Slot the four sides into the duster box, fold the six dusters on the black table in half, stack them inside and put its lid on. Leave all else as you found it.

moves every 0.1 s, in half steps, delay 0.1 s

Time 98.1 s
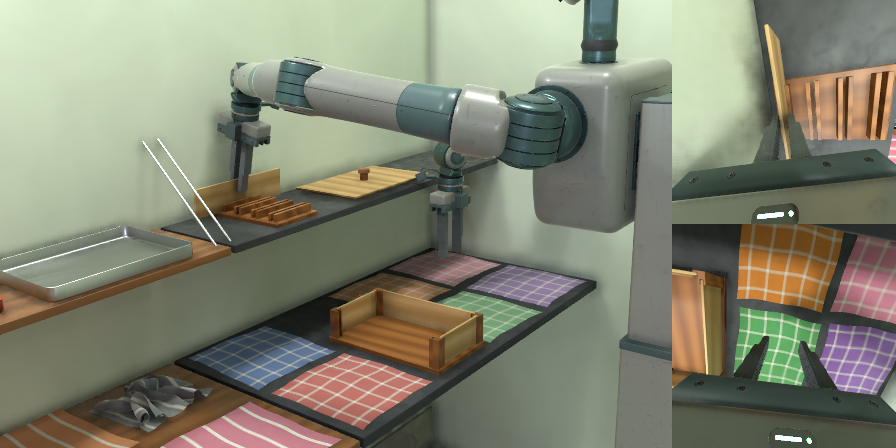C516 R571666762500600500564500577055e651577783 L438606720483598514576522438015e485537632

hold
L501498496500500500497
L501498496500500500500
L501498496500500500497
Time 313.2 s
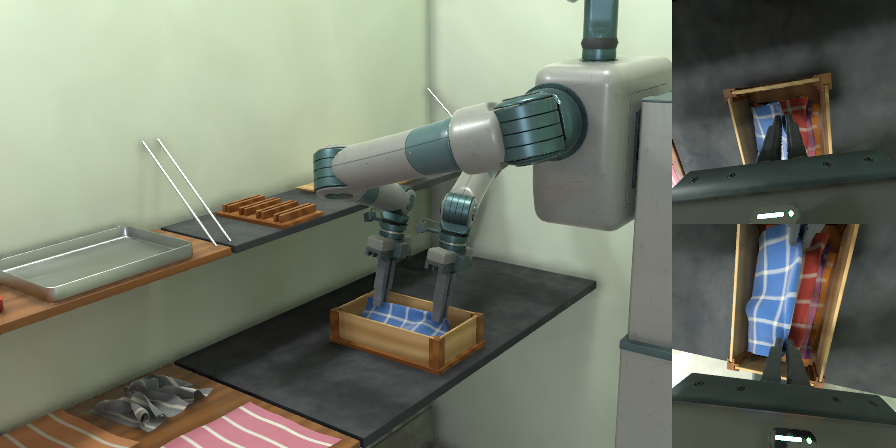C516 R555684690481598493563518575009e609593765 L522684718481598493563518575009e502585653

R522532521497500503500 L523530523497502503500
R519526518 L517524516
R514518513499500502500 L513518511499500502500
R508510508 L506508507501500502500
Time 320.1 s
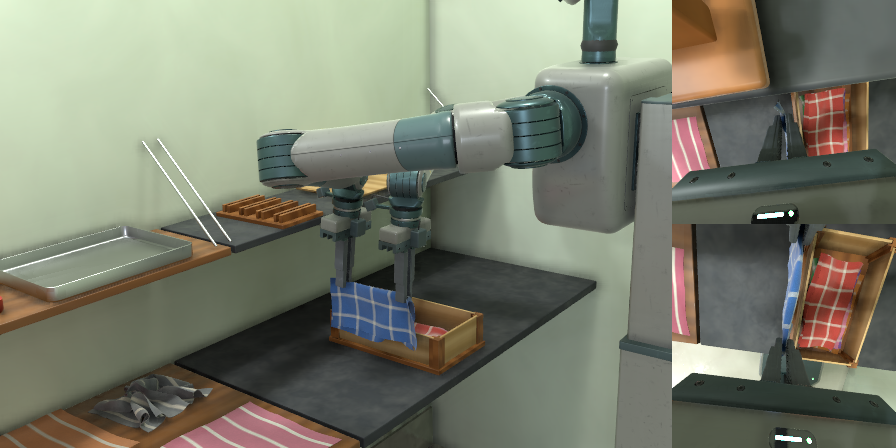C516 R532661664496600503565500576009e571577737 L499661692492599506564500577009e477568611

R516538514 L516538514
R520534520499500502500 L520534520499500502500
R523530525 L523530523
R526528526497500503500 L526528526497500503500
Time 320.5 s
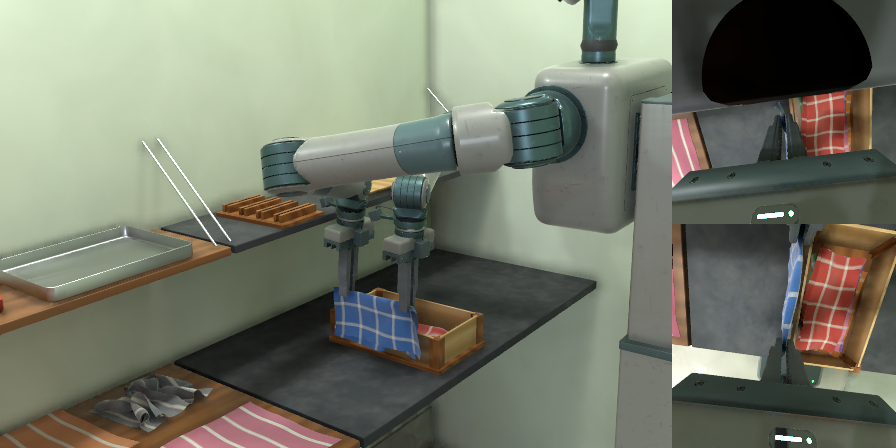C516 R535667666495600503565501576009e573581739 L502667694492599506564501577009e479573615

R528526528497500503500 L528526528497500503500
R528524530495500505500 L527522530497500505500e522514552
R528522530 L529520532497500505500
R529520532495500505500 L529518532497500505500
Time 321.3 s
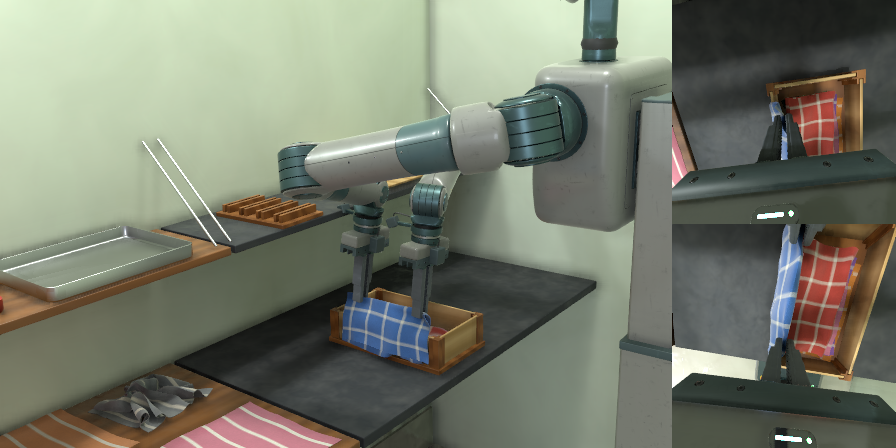C516 R543674676491600499564507576009e585585750 L510674704488599501564507576009e485577630

R529516532497500505500 L529516532497500505500
R529516532497500505500 L529516532497500505500
R529518532495500505500 L529518532495500503500
R531520531495500505500 L531518531495500505500e534510551
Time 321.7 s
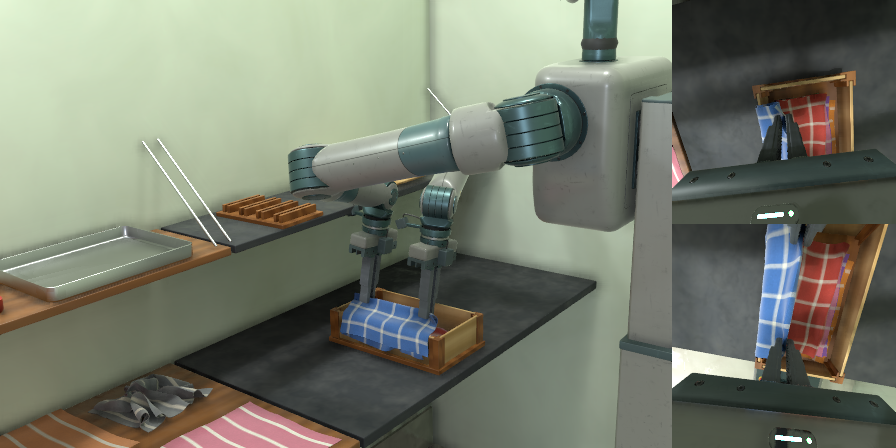C516 R547677681488599497564510576009e591587756 L514677709485599499564510576009e490580638

R529522532495500505500 L529518532495500505500
R528522530495500505500 L528518530495500505500
R528522530498500507500 L527520530495500505500
R528522528496500507500 L528522528495500503500
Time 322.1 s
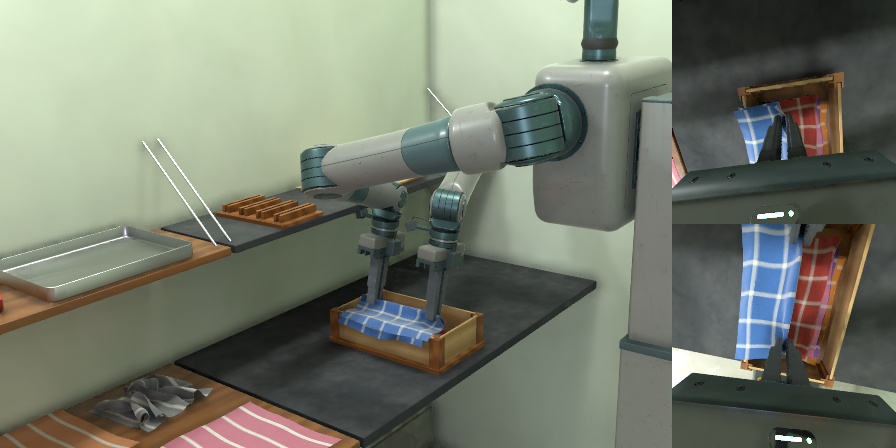C516 R551680686485599494564514576009e599589761 L518680714483598496564514576009e495582646

R528522528 L526524528495500505500
R526524528497500505500 L526524526
R524526527497500505500 L526526526497500505500
R523530525497502505500 L523528525497500503500
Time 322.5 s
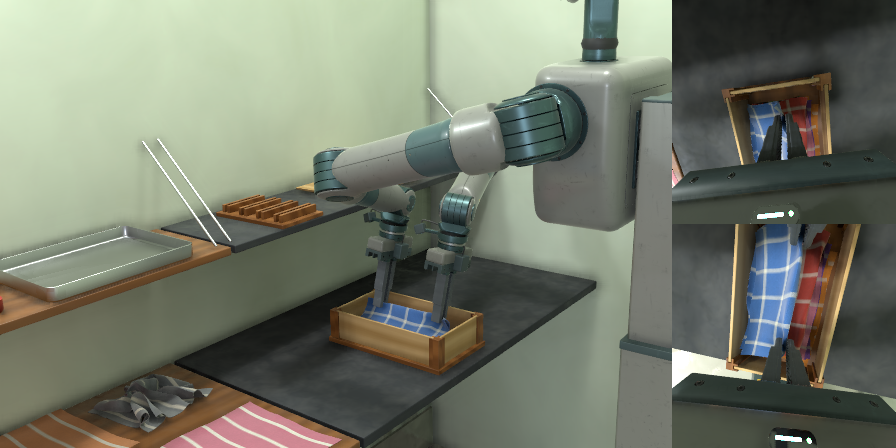C516 R555684691482598493563517576009e607591765 L522684719481598493563517576009e501585652

R522530521497502505500 L523528523497500503500
R522528519499500504500 L520526520497500503500
R517522516499500504500 L514520515
R511516512 L511514512
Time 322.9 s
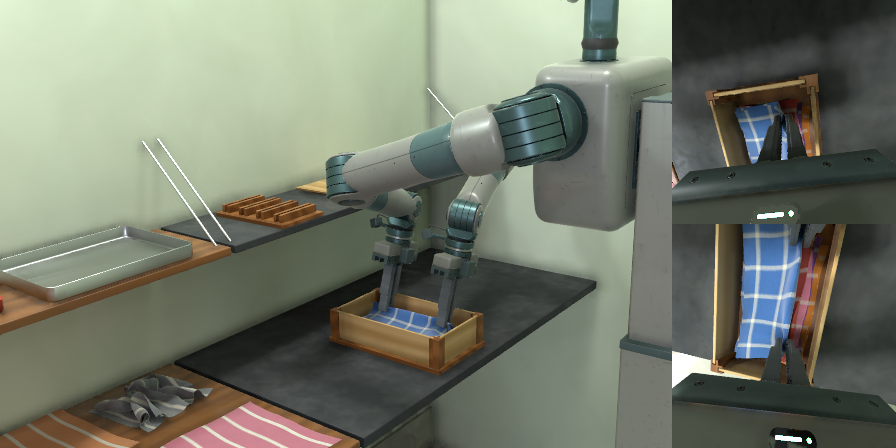C516 R558689694479597491563520575009e614594768 L525689722479597491563520575009e507589657

hold
L504504501
R501500498
L501500498
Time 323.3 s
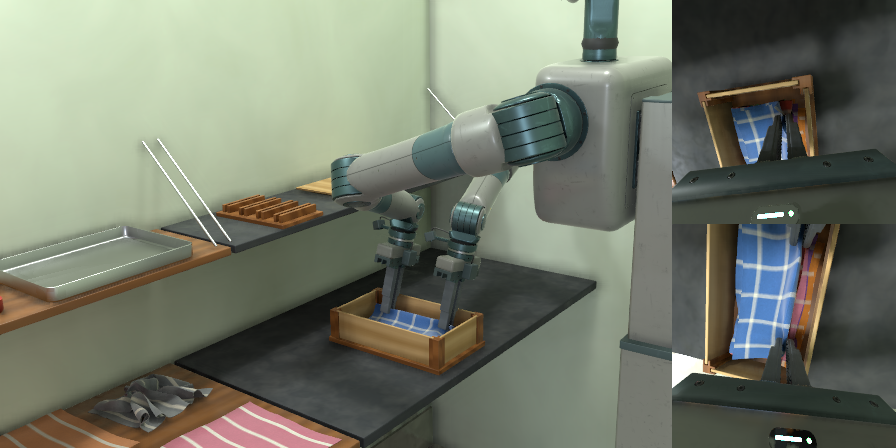C516 R559690695479597491563521575009e615595768 L526690723479597491563520575009e509590658

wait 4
R499498496 L499498496
hold
R499498496
L499498496
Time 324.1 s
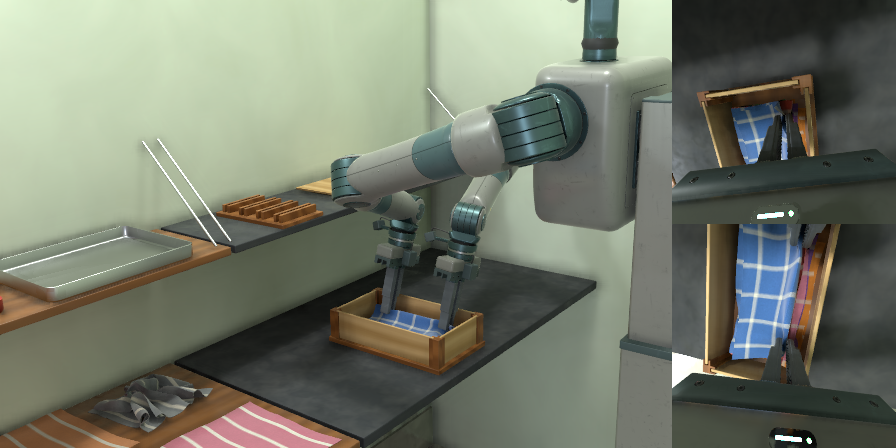C516 R559690695479597491563521575009e615595768 L526690723479597491563520575009e509590658

hold
hold
R499498498500500500514 L499498498500500500513
hold
hold
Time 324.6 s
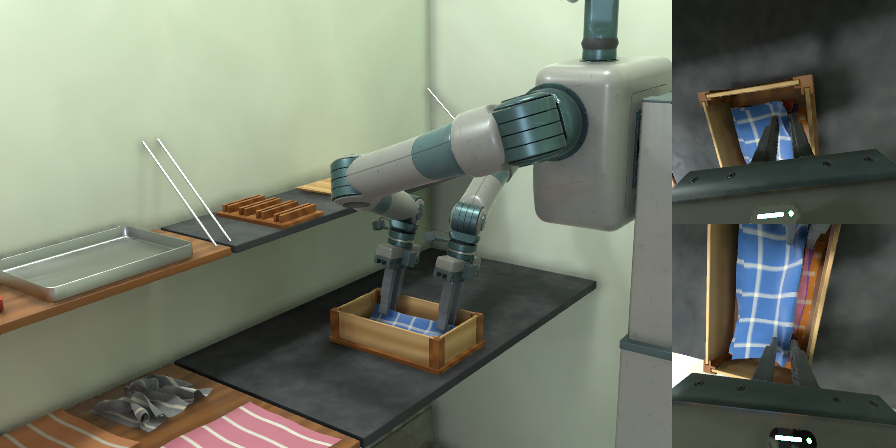C516 R559690695479597491563521575023e615595768 L526690723479597491563520575022e508590658

hold
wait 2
R504486499 L504484499
R508470500 L508470500
R511450501 L511448501e491468504
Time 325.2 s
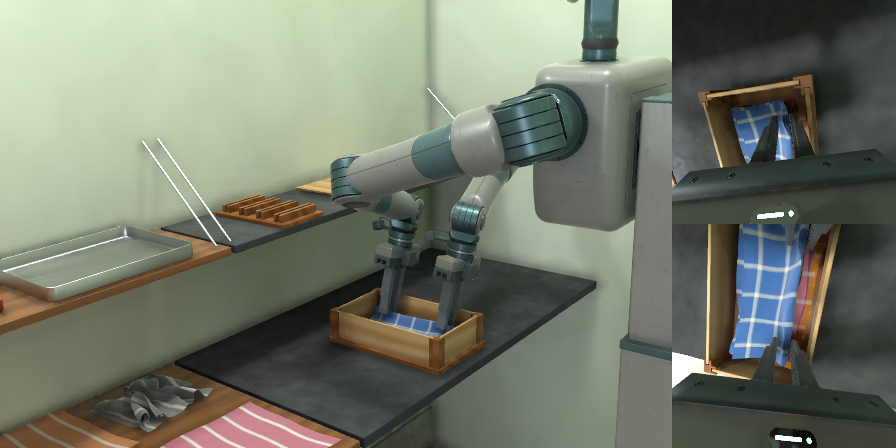C516 R559689695479597491563521575023e615594768 L526689723479597491563520575022e508589658

R515436500502500499505e498456517 L515434500502500499506e487458505
R516428500505500497500e485448512 L515424496505502497500
R516426498509500494500 L516424490507502494507
R513438495509500494500 L511438487509502494500
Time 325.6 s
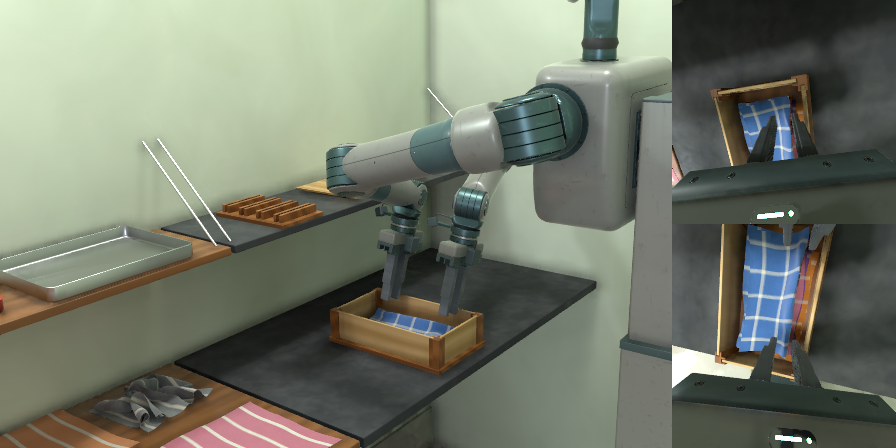C516 R561678696480598493563519575028e614587770 L529678723480598493563518575030e505582657

R508452492509500494500 L507454488
L504472493505500497500
R503486495503500497503
hold
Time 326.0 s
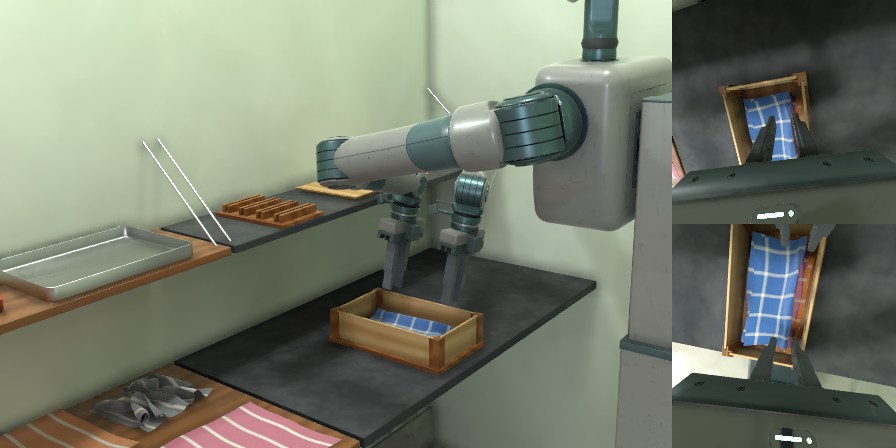C516 R562673695482598496564514576031e610583770 L529673722482598497564514576030e501579654

R502496499
hold
hold
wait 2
R507480504499500498503 L489492480501500498500
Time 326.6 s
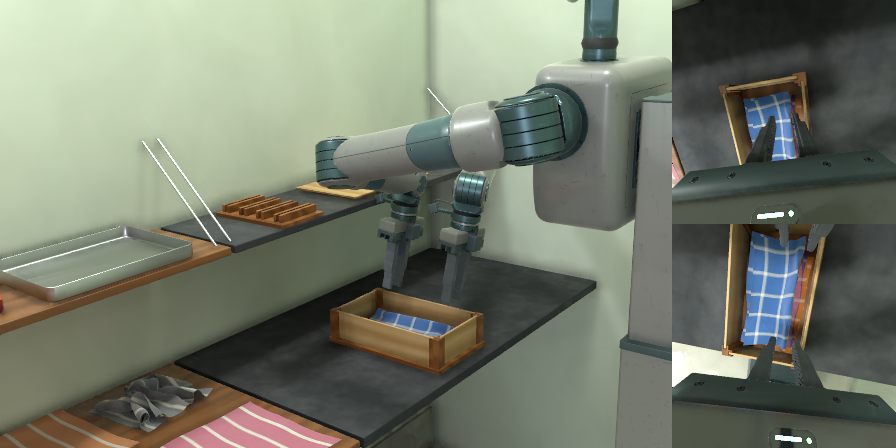C516 R562672695483598496564514576031e610583770 L529672722483598497564514576030e501579654

R515460510501500498510 L474486463505500495500
R524432519503500495500 L453478438508500492500
R531412525504500493505 L437474419512500489500e420480393
R526396535504500491500 L434472408513500488500
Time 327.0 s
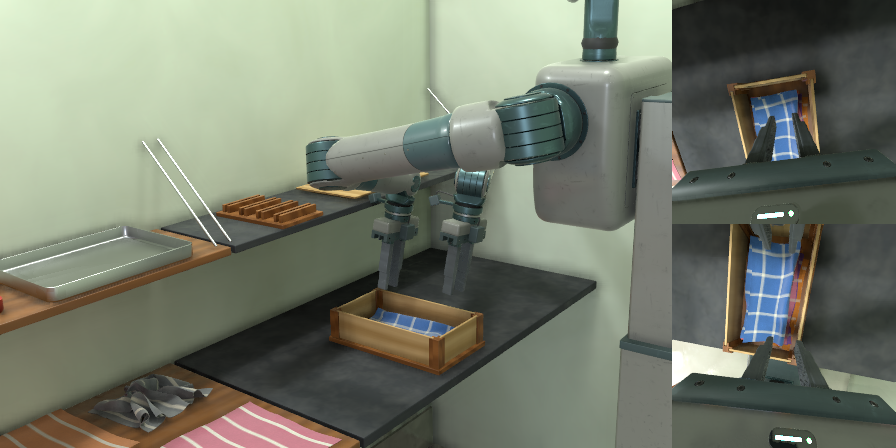C516 R565664698484599497564512576046e612576772 L524670715486599500564509576030e493577644

R519390541504500491503 L438474405513500486500
R504388548504500491500 L451478407511500487500
R492388556e528394520 L460484411509500487500
R481388563502500493500 L471488413508500490500
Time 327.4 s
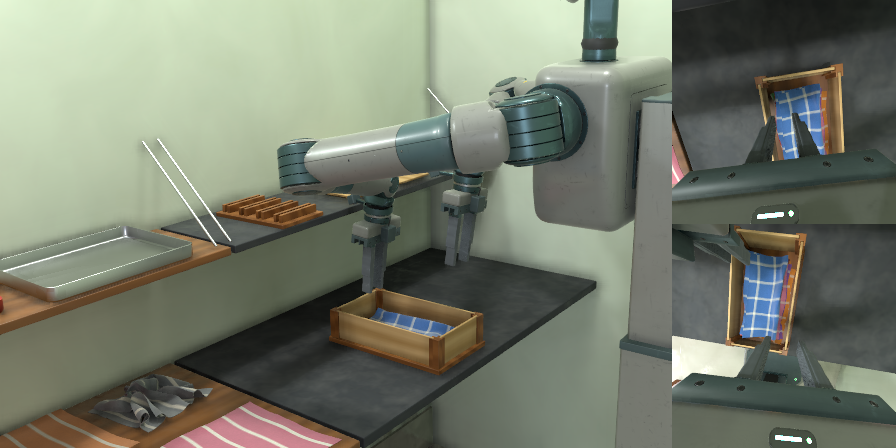C516 R566647705489599499565508576049e616561777 L515667701493600507565500576030e482575624

R474388565502500493505 L475492413508500490500
R470388566502500493500 L478492415508500490500
R468388566502500493503 L480492414508500490500e473490389
R466388567502500493500 L480492414510500489500
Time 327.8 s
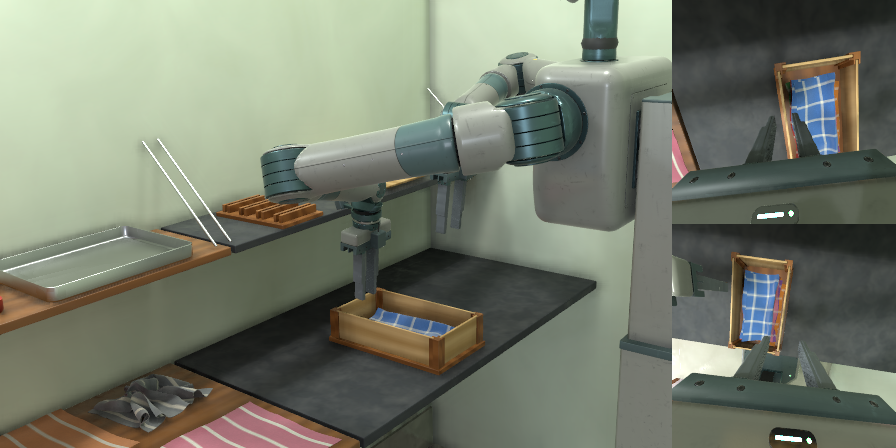C516 R562630716492600500565505576056e621546779 L511666687498599511565493576030e477574606

R466388569502500493500 L480492414510500489500
R466390569502500493500e520432497 L480492416508500490500
R465394571502500493503 L480494416508500490500
R458406575 L483494420507500488500
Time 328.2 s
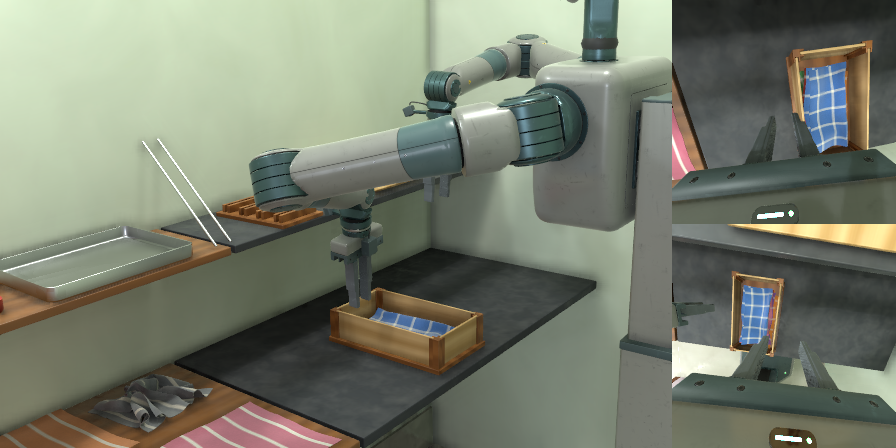C516 R556613727496600501565502576059e625536778 L508665674504599516564485575030e475573588

R451422581501500496500 L485496421507500488500
R441442590 L488498424505500488500
R434458596499500496500 L491500428505502488500
R427472600e466498488 L492500430505502488500
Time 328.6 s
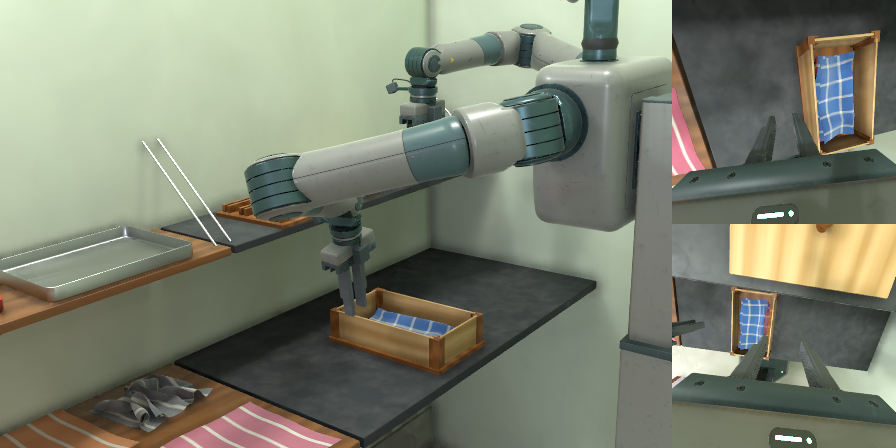C516 R547603740498600501565501576060e624532778 L506664662510598520563479575030e476572572

R424482603499500496500e459502486 L492500432505502488500
R422488603499500498500e450504482 L495500433505502488500
R420494604 L498500438506502490500
R417502602 L499500442504500491500
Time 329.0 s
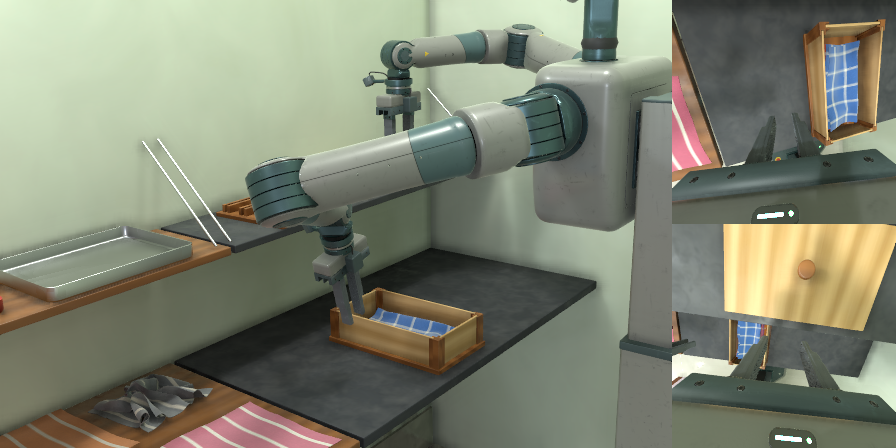C516 R535600756500600499565500576060e618532775 L504665652516596523562472573030e478571558

R417510600 L501500450504500491500
R419516594 L501500456504500491500
R425518586502500501500 L501500463
R440516570 L503500470503500495500
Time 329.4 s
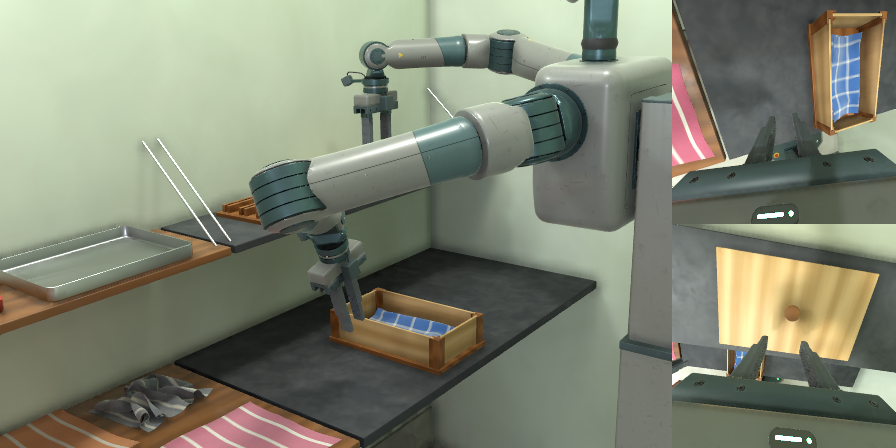C516 R521602771501600499565500576060e607536771 L504665645521595525561468572030e481570549

R456512551502500501500 L503500479
R473508532 L505500486501500498500
R488504516 L504498493e499494498
hold
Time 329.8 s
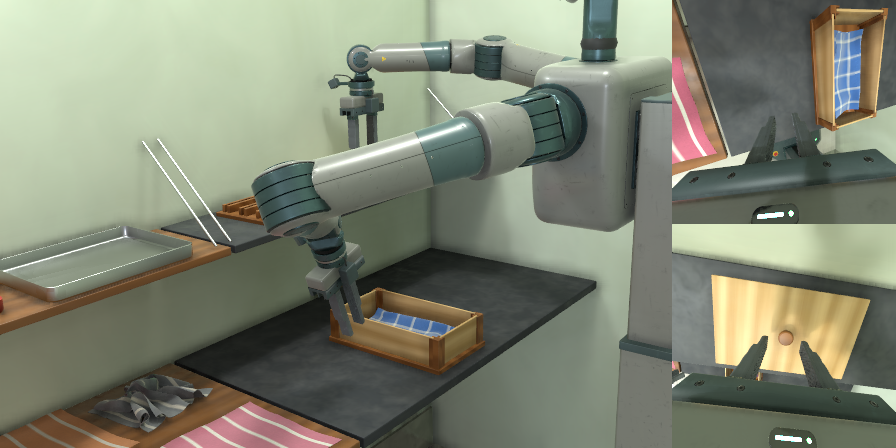C516 R515604777500600499565500576060e600538767 L504665642522594526561466572030e482570546

hold
hold
hold
hold
hold
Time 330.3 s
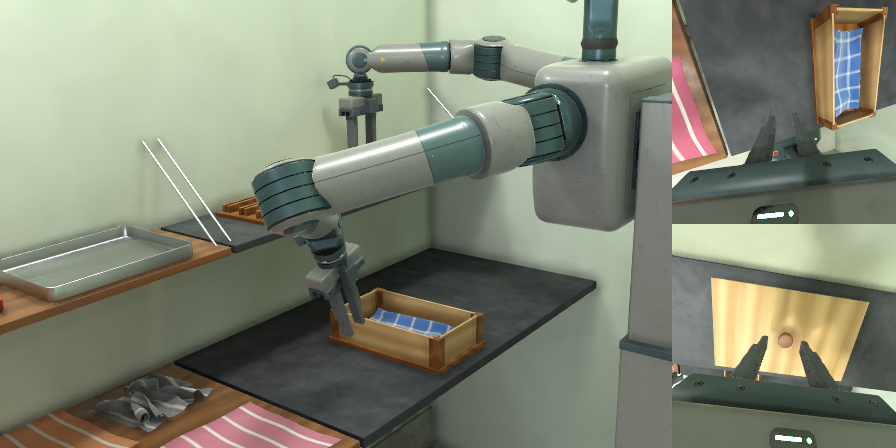C516 R515604777500600500565500576060e600538767 L504665642522594526561466572030e482569546

R504498501 L503498503
R507498502 L505498503
hold
hold
hold
